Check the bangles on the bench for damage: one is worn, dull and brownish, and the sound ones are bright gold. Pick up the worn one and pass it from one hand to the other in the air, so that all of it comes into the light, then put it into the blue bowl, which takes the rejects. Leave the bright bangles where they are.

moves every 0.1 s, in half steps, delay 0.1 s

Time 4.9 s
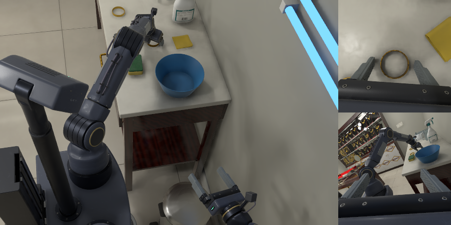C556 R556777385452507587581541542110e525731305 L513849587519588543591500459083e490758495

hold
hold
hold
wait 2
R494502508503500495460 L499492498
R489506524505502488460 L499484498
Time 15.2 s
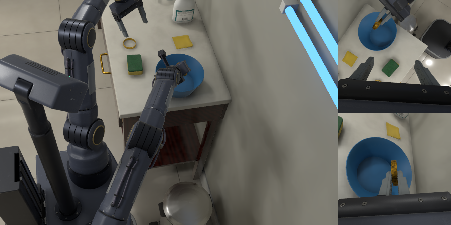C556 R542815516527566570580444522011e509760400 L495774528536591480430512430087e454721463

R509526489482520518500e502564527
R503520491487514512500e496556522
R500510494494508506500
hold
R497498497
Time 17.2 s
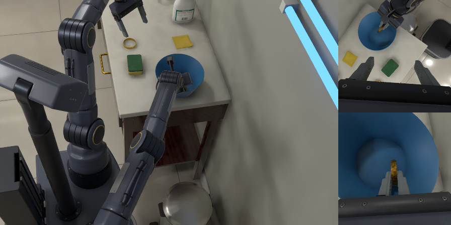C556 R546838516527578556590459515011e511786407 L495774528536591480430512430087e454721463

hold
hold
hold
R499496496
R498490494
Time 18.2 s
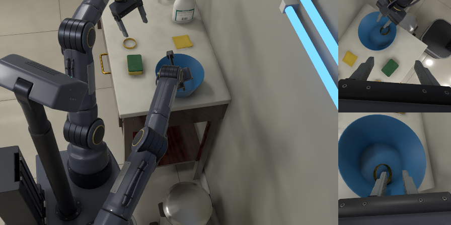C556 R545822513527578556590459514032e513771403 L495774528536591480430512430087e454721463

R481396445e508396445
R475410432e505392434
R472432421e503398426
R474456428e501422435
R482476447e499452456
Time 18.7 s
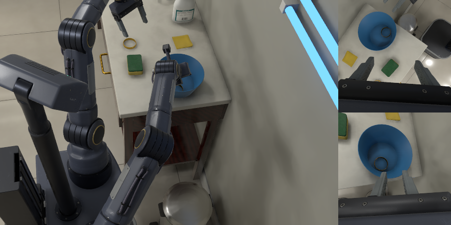C556 R539802496527578556590459514032e515745386 L495774528536591480430512430087e454721463

R489488470
R494496487
hold
hold
hold
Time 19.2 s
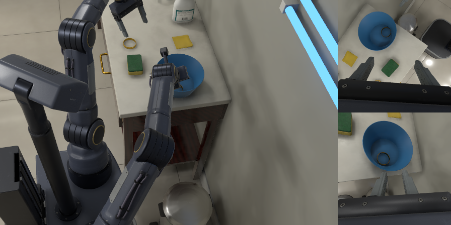C556 R538801493527578556590459514032e515742382 L495774528536591480430512430087e454721463

hold
hold
hold
hold
hold
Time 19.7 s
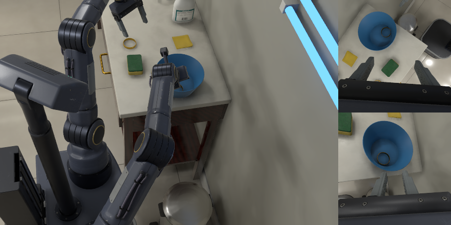C556 R538801493527579556590459514032e515742382 L495774528536591480430512430087e454721463

done
